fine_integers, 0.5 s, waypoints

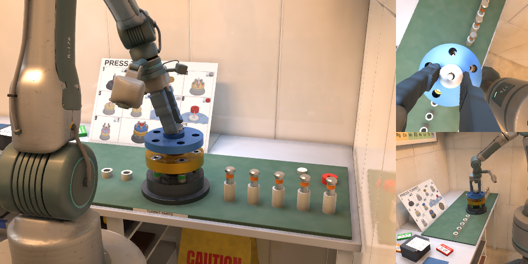R 455 61 188, 10 -29 -95, -93 -36 1, 46. Base. Camera -405 -563 556, 80 50 -34, 53 -85 -1
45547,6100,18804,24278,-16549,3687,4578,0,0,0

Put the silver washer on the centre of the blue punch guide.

45438,6095,18986,24283,-16543,3688,5788,8,-2,0
